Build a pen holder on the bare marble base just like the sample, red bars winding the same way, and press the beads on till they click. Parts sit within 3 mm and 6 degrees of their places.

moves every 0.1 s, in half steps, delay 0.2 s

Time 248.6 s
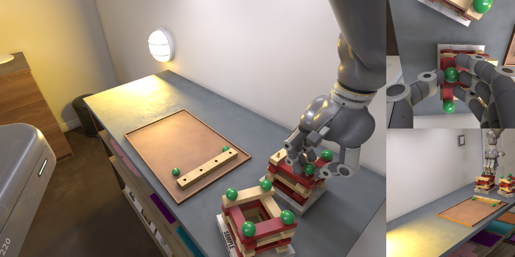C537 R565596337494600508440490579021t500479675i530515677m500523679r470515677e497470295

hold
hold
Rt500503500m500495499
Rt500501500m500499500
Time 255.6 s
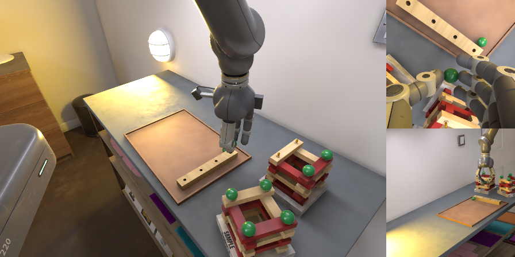C537 R529598366502600506538494592021t500478675i530517677m500522678r470517677e474456323

R603472498
R601474496
R601472498501500497500
R589476498
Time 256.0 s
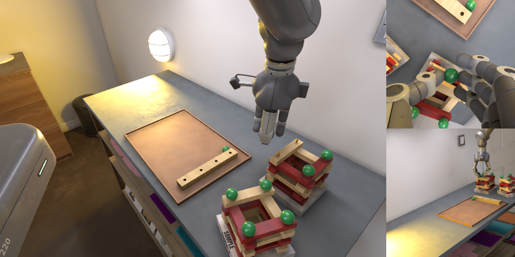C537 R552592365502600507538492592021t500478675i530517677m500522678r470517677e483463320

R567484498502502499500
R538490499
R515496499501500497500
hold
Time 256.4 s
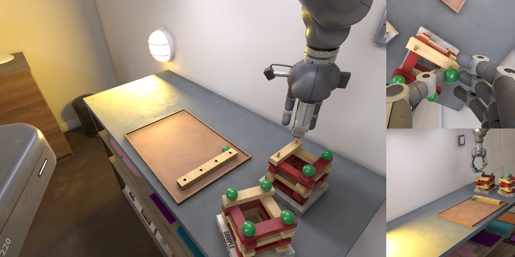C537 R567588365502600508539492592021t500478675i530517677m500522678r470517677e489470320

hold
hold
R501512502
R499526503
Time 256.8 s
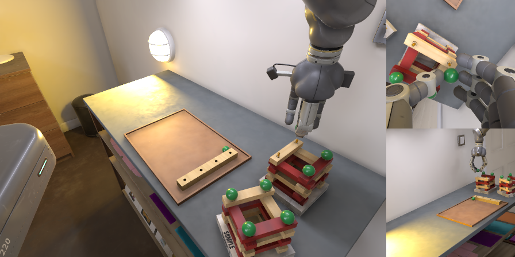C537 R568588365504600508539491592021t500478675i530517677m500522678r470517677e489469319

R499530503
R500526500
R500516500t500504499m500492497
R500512500
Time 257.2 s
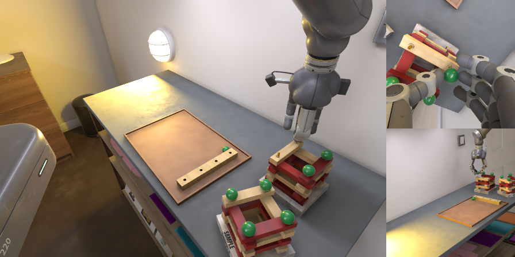C537 R567594365503600508539491592021t500478675i530517677m500522678r470517677e491472320

R500512500
R500512500
R500510500
R500506500
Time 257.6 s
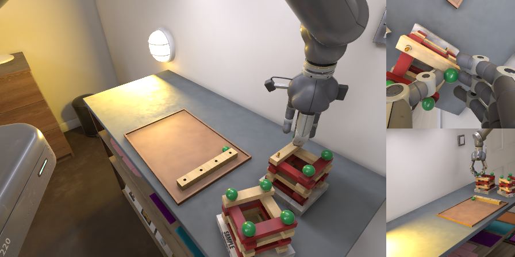C537 R568596365504600508539491592021t500477675i530517677m500521678r470517677e492474321

R500504500
hold
hold
hold
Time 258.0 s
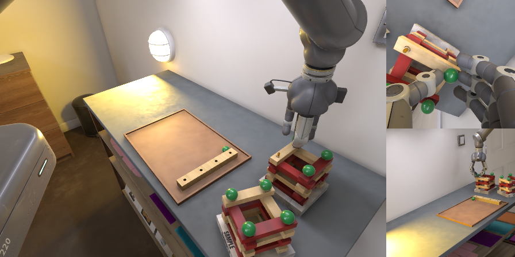C537 R568597365504600508539491592021t500477675i530517677m500521678r470517677e492474321

Rt500502499m500496499
Rt500501500m500499500
Rt500498500i500502500m500502500r500502500
Rt500497500i500503500m500502500r500503500
Rt500498500
hold
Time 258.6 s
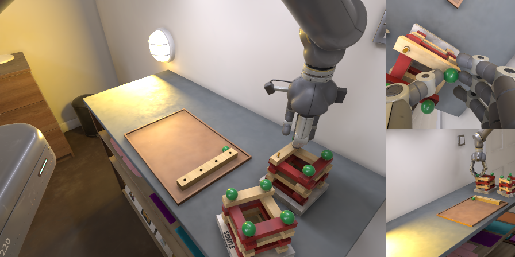C537 R568597365504600508539491592024t500476675i530518677m500523678r470518677e492474321

R499490498i500503501r500504501
R499472498i500504501m500501500r500504501
R493462505500504500500t500499501r500504501
R479464512498508501500
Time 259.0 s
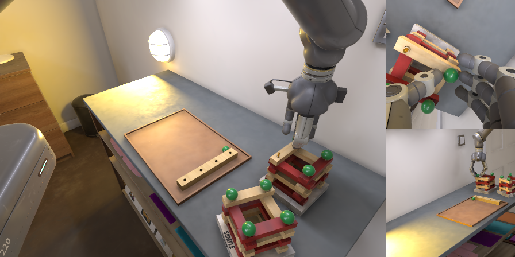C537 R568596365504600508539491592026t500475675i530521677m500524678r470521677e491473320

R458482525498516501500
R435510538497524503500i500501500
R421534547495528504500
R417548548495530504500
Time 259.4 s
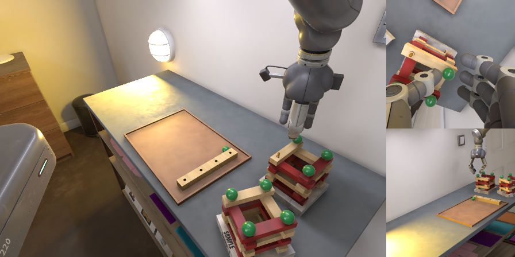C537 R561590369504600507547492588028t500474676i530523678m500525678r470524678e485468324

R417552548497530503500
R420554545496530501500
R420556545495530504500e462520560
R421558547495530504500
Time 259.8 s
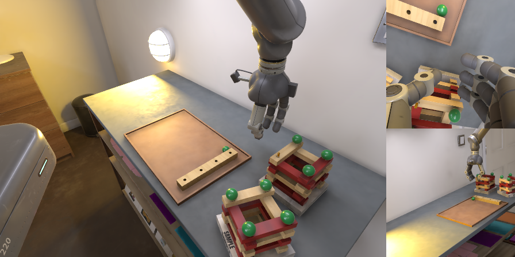C537 R543601379503600504566495575028t500474676i530524678m500525678r470524678e477469335

R432552541497526503500
R451538528499520503500
R473522514501512502500
R489508506
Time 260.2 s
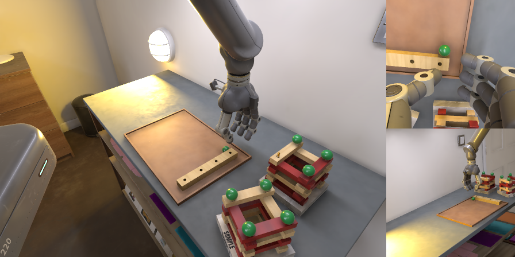C537 R527613389501600500580500559028t500474676i530524678m500525678r470524678e471474346

hold
R499498498500500500500
R499500498
R500500500
